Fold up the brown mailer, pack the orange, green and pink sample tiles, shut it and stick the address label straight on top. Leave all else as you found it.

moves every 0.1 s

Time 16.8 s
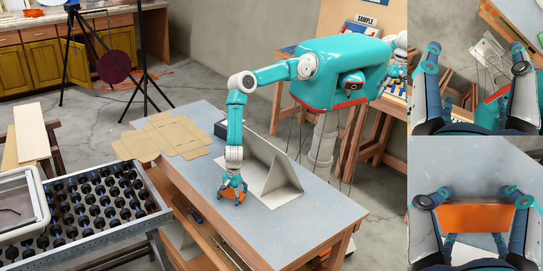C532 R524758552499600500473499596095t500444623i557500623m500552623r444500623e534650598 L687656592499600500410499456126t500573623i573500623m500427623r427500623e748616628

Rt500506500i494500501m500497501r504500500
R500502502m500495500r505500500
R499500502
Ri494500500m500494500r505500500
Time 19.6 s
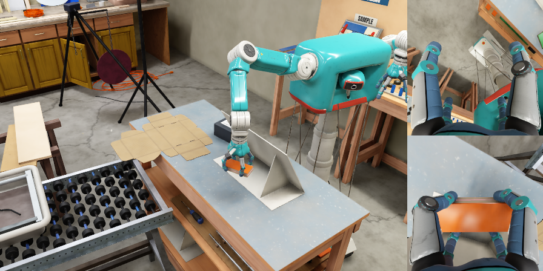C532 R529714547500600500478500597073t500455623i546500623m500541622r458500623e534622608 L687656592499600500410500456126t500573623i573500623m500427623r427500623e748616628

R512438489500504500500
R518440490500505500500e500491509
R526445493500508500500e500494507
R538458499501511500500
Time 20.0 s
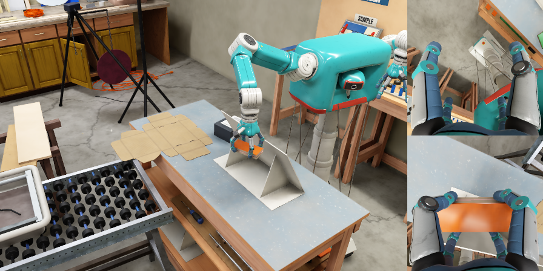C532 R537689542500600499487501599073t500455623i546500623m500541622r458500623e535617612 L687656592499600500410499456126t500573623i573500623m500427623r427500623e748616628

R549470505501514500500
R557483509500515500500
R560493513500516499500
R561498514500517499500
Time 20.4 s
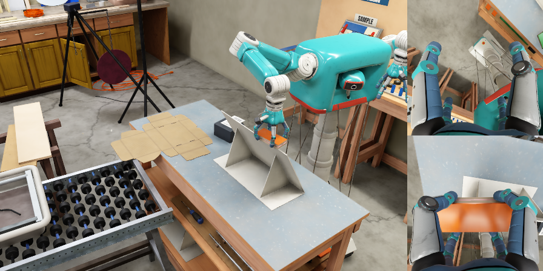C532 R561681545500600500508500600073t500455623i546500623m500541622r458500623e536616612 L687656592499600500410499456126t500573623i573500623m500427623r427500623e748616628

R560498514500517500500
R560500514500517500500
R559503514500517499500
R556513514500516499500
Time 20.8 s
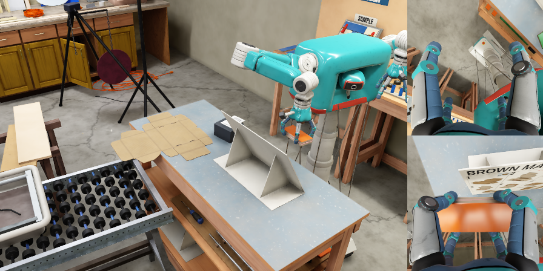C532 R587682551500600500532500595073t500455623i546500623m500541622r458500623e537624602 L687656592499600500410499456126t500573623i573500623m500427623r427500623e748616628

R551524513500515500500
R542537512500513500500
R532546511500511499500e513532475
R522541510500508499500e509525484
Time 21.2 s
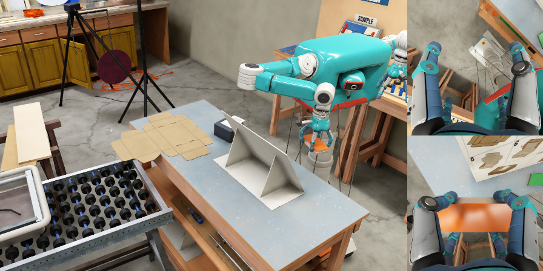C532 R606698556500600500550500587073t500455623i546500623m500541622r458500623e542640589 L687656592499600500410499456126t500573623i573500623m500427623r427500623e748616628

R514530508500505499500e508519489
R507515504
R502503502500501500500m501467490
Rm501467490
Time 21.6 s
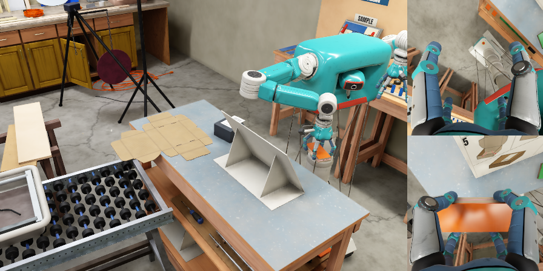C532 R610707558500600500554500584073t500455623i546500623m500541622r458500623e544645586 L687656592499600500410499456126t500573623i573500623m500427623r427500623e748616628

Rm501467490
Rm501467490
Rm501467490 B495500501
Rm501467490 B486500503
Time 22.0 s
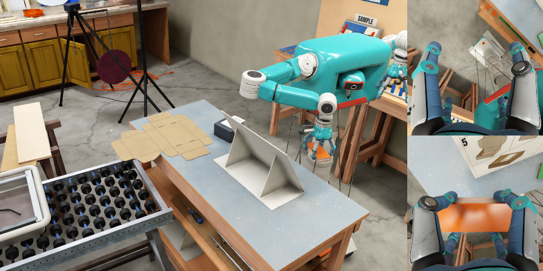C532 R609707558500600500554500584073t500455623i546500623m500541623r458500623e543645587 L687657592499600500410499457126t500573623i573500623m500427623r427500623e748616628

Rm501467490 B476500508
Rm501467490 B467499513
Rm501467490 B458499517
Rm501467489 B450498520
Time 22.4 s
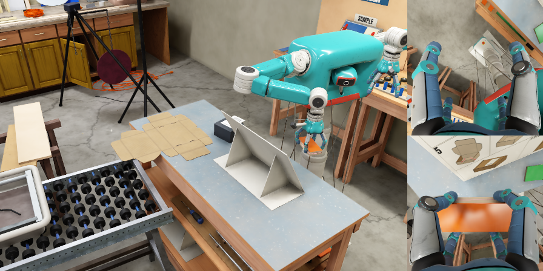C532 R604706571500600500554500584073t500455623i546500623m500541623r458500623e537645599 L681656605499600500410499457126t500573623i573500623m500427623r427500623e742616641

Rm502467489 B443498522
Rm502467489 B439498520
R499498502m502467489 B435498520
Ri465501491m502467489 B432498521
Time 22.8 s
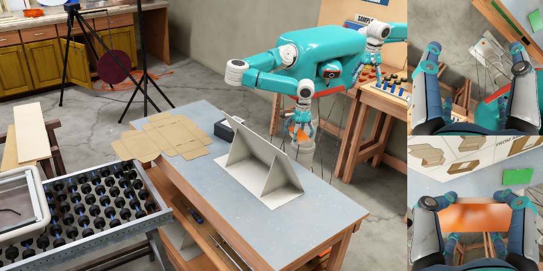C532 R596706592500600500551500586073t500455623i546500623m500541623r458500623e529645618 L672656629499600500412499453126t500573623i573500623m500427623r427500623e732616667

Ri465501491m502467489 B431498521
Ri465501491m502467489r533501490 B433498521
Ri465501491m502467489r533501490 B435499521
Ri465501491m502467489r533501490 B438499520
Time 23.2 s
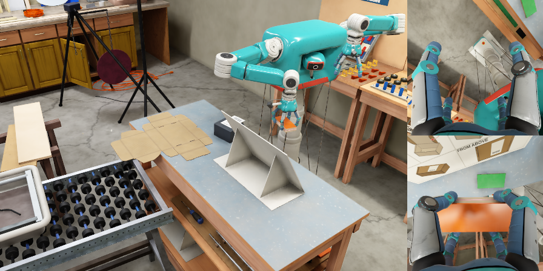C532 R586707616500600500548500588073t500455623i546500623m500541623r458500623e518645639 L660656656499600500413499450126t500573623i573500623m500427623r427500623e719616696

Ri465501491m502467489r533501490 L500499501 B445499520
Ri465501491m502467489r533501490 B452499520
Ri465501491m502467489r533501490 B459499518
Ri465501491m502467489r533501490 L500499499 B468499516
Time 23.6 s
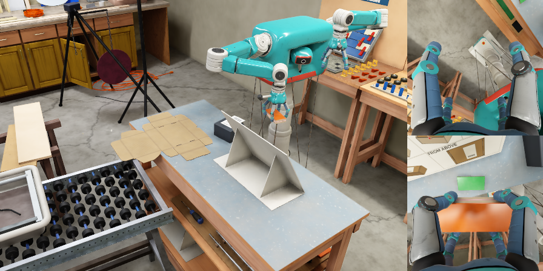C532 R579707633500600500545500589073t500455623i546500623m500541623r458500623e510645654 L652656675499600500415499447126t500573623i573500623m500427623r427500623e709616717

R499498500i465501491m502467489r533501490 B478500513
Ri465501491m502467489r533501490 B488500510
Ri465501491m502467489r533501490
Ri465501491m502467489r533501490
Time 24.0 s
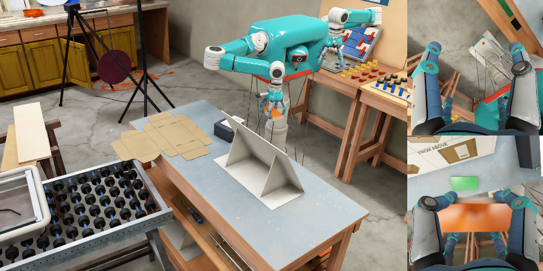C532 R577706638500600500543500590073t500455623i546500623m500541623r458500623e508645657 L650656681499600500416499446126t500573623i573500623m500427623r427500623e706616724

Ri465501491m502467489r533501490
Ri465501491m502467489r533501490
Ri465501491m502467489r533501490
Ri465501491m502467489r533501490
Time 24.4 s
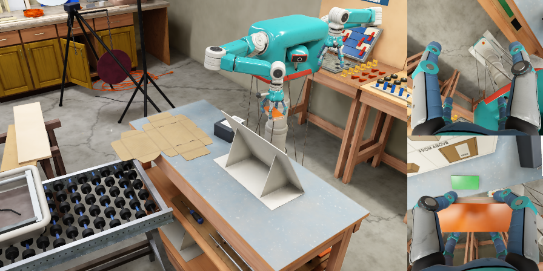C532 R578706638500600500543500590073t500455623i546500623m500541623r458500623e509645657 L650656681499600500416499445126t500573623i573500623m500427623r427500623e706616724

Ri465501491m502467489r533501490
Ri465501491m502467489r533501490
Ri465501491m502467489r533501490
Ri465501491m502467489r533501490
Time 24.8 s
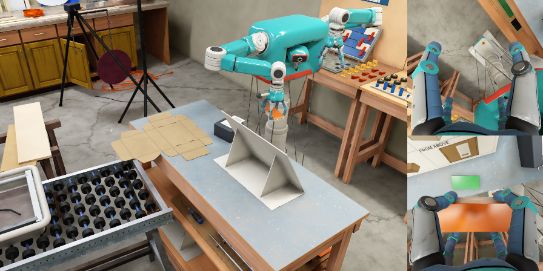C532 R578707637500600500543500590073t500455623i546500623m500541623r458500623e509645657 L650656681499600500416499445126t500573623i573500623m500427623r427500623e706616724

Ri465501491m502467489r533501490 B500500500
Ri465501491m502467489r533501490
R500500501i465501491m502467489r533501490 L500501501
R499505501i465501491m502467489r533501490e500510500 L499506501e500508500
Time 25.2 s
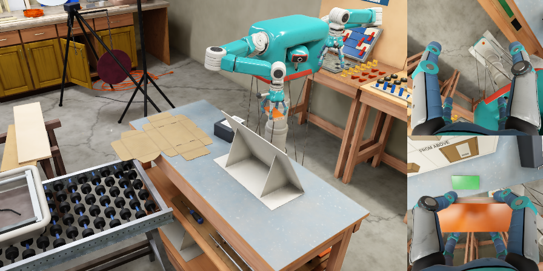C532 R578707637500600500543500590073t500455623i546500623m500541623r458500623e509645657 L650657681499600500416499445126t500573623i573500623m500427623r427500623e706616724

R499512501i465501491m502467489r533501490e499519500 L500512501e500516499
R500518501i465501491m502467489r533501490e500525500 L500518501e500521499
R500523500i465501491m503467489r533501490e500527500 L500523501e501524499
R500526501i465501491m503467489r533501490e500529500 L500527501e501526498
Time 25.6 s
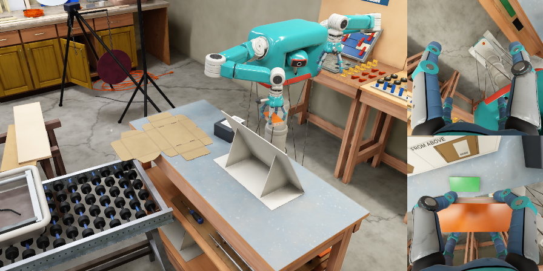C532 R578715637500600500543500590073t500455623i546500623m500541623r458500623e509655657 L650665681499600500416500445126t500573623i573500623m500427623r427500623e707625724

R500521501i465501491m503467489r533501490e500524500 L499522501e501523499
R500519501i465501491m503467489r533501490e500522500 L499520501e500522499
R499519501i465501491m503467489r533501490e500523500 L499519501e500522499
R499519501i465501491m503467489r533501490e500523500 L500519501e500521499
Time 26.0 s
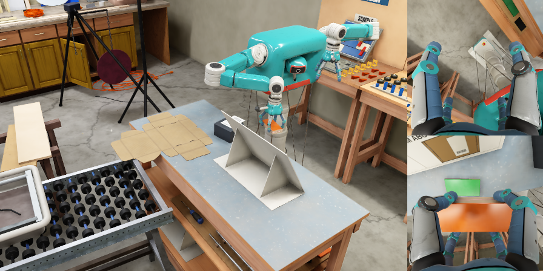C532 R578725637500600500543500590073t500455623i546500623m500541623r458500623e509666657 L650675681499600500416499445126t500573623i573500623m500427623r427500623e707635723

R499518501i465501491m503467489r533501490e500522500 L500519501e501521499
R500517501i465501491m503467489r533501490e500521500 L500518501e501520499
R500516501i465501491m503467489r533501490e500520500 L500517501e500519499
R500517501i465501491m503467489r533501490e500521500 L499518501e500520499
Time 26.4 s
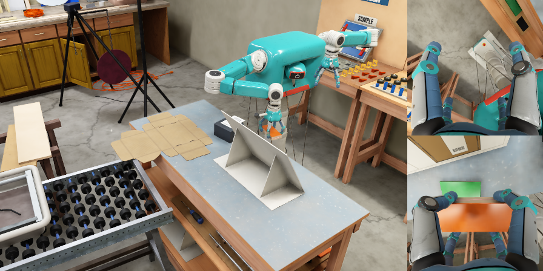C532 R578734637500600500543500590073t500455623i546500623m500541623r458500623e508675656 L650684681499600500416499445126t500573623i573500623m500427623r427500623e707643723

R499517500i465501491m503467489r533501490e500521500 L499518501e500521499
R500516500i465501491m503467489r533501490e500521500 L500517501e500521499
R500512501i465501491m503467489r533501490e500519500 L500512501e500518499
R500504501i465501491m503467489r533501490e500512500 Le499508500
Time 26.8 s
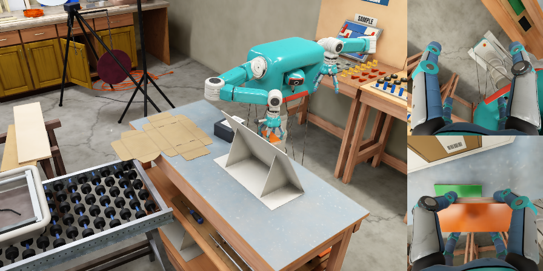C532 R578741637500600500543500590073t500455623i546500623m500541623r458500623e508684656 L650691681499600500416499445126t500573623i573500623m500427623r427500623e707652723

Ri465501491m503467489r533501490
Ri465501491m503467489r533501490 L499499501
Ri465501491m503467489r533501490
Ri465501491m503467489r533501490
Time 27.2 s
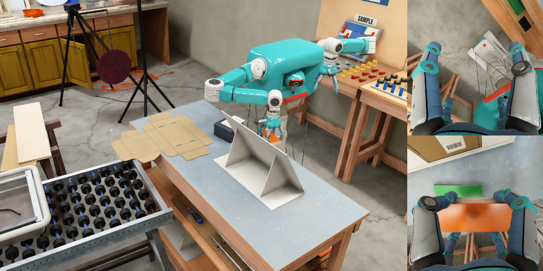C532 R578741637500600500543500590073t500455623i546500623m500541623r458500623e508685656 L650691681499600500416499445126t500573623i573500623m500427623r427500623e707652723

Ri465501491m503467489r533501490
Ri465501491m503467489r533501490
R500500499i465501491m503467489r533501490
R501503494i465501491m503467489r533501490 L500499501
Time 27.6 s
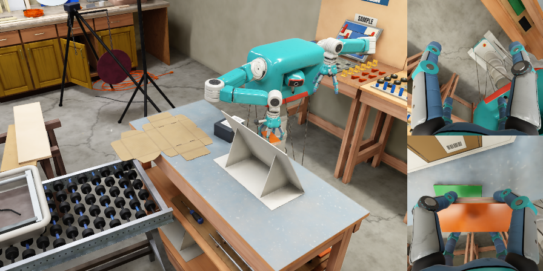C532 R578742637500600500543500590073t500455623i546500623m500541623r458500623e508685656 L650691681499600500416499445126t500573623i573500623m500427623r427500623e707652723

R502507489i465501491m503467489r533501490
R504510484500501500500i465501491m503467489r533501490
R504511482i465501491m503467489r533501490
R503509485i465501491m503467489r533501490
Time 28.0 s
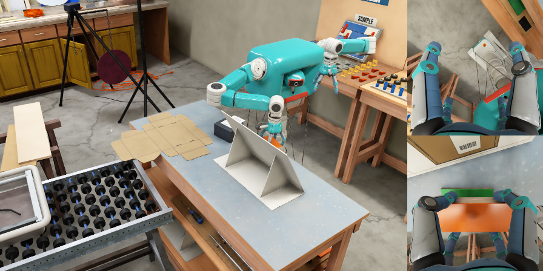C532 R579746630500600500544500590073t500455623i546500623m500541623r458500623e511690654 L650691681499600500416499445126t500573623i573500623m500427623r427500623e707652723

R502505491i465501491m503467489r533501490
R501501496i465501491m503467489r533501490
Ri465501491m503467489r533501490
Ri465501491m503467489r533501490
Ri465501491m504467489r533501490
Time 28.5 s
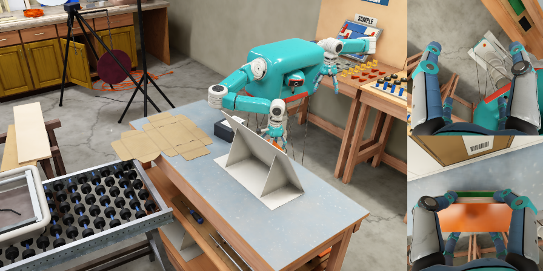C532 R580748628500600500544500590073t500455623i546500623m500541623r458500623e513692653 L650691681499600500416499445126t500573623i573500623m500427623r427500623e707652723

R500502502i465501491m504467489r533501490
R500510502i465501491m504467489r533501490
R501515502i465501491m504467489r533501490
R500514501i465501491m504467489r533501490
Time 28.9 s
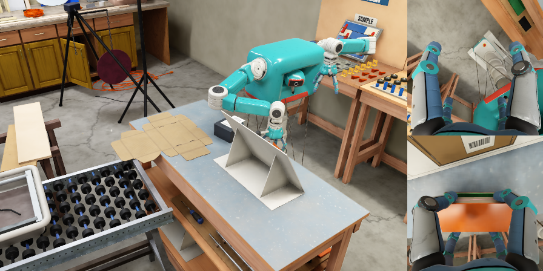C532 R580752628500600500544500590073t500455623i546500623m500541623r458500623e513694653 L650691681499600500416499445126t500573623i573500623m500427623r427500623e707652723

R500510501i465501491m504467489r532501490
R500505501i465501491m504467489r532501490
R500502501i465501491m504467489r532501490
Ri465501491m504467489r532501490
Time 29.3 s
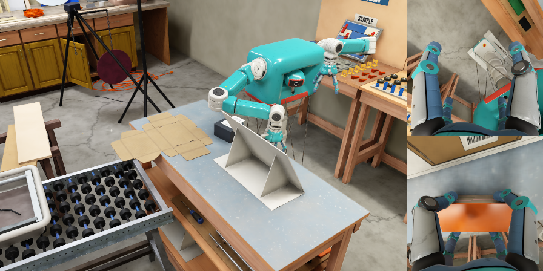C532 R580756628500600500544500590073t500455623i546500623m500541623r458500623e513696653 L650691681499600500416499445126t500573623i573500623m500427623r427500623e707652723

Ri465501491m504467489r532501490
Ri465501491m504467489r532501490
Ri465501491m504467489r532501490
R499499500i465501491m504467489r532501490
R499500500i465501491m504467489r532501491
R500500501i465501491m504467489r532501491
R500500501i465501491m504467489r532501491
